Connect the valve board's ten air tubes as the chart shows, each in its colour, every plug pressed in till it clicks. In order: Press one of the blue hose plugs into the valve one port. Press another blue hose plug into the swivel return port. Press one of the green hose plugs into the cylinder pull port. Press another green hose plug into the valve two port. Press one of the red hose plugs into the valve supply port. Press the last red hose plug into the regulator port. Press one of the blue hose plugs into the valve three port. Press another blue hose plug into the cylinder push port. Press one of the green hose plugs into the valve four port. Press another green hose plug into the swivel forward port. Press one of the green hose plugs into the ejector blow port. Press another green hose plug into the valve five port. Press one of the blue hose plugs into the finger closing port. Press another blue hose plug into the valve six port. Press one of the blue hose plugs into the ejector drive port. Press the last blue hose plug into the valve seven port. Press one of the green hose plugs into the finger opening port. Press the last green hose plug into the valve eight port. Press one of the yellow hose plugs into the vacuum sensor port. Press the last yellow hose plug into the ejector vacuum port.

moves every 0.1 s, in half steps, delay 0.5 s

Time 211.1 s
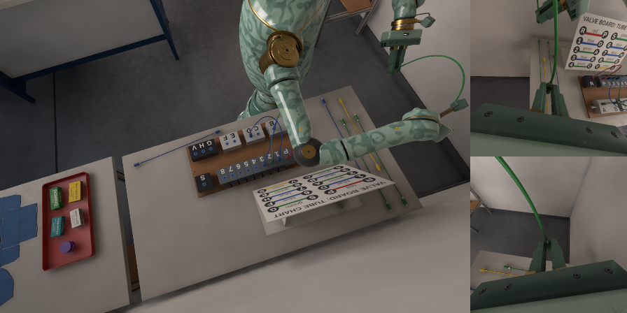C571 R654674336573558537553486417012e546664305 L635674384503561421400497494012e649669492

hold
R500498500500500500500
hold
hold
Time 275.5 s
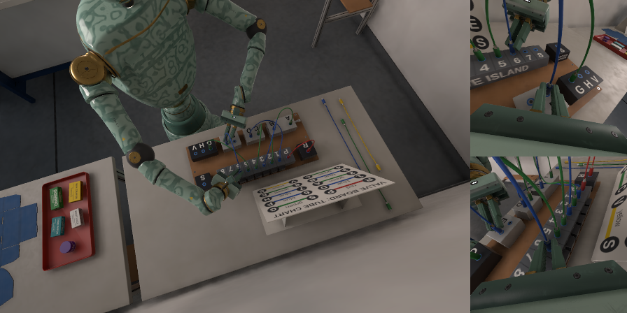C571 R492727308548557567581499442012e408676309 L477727341465547419408501540012e512682454

R499524503 L500524500
R499526503 L500526500
R499528503 L500526500
L500520500
R499518503
R499512503 L500514500
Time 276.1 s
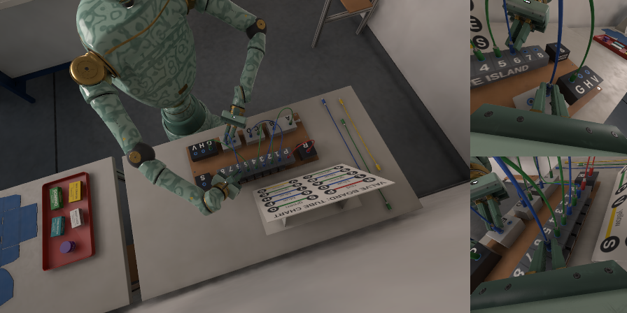C571 R492728308548557567581499442012e409676310 L477727341465546418408501539012e511682454

R499506503 L500508500
R499504503 L500506500
hold
hold
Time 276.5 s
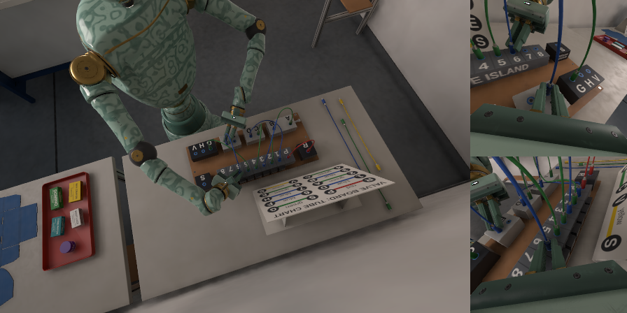C571 R492729308549556567581499442012e409677310 L477728341465545418408501539012e511683454

R500500500500500500500 L500500500500500500500
hold
hold
hold
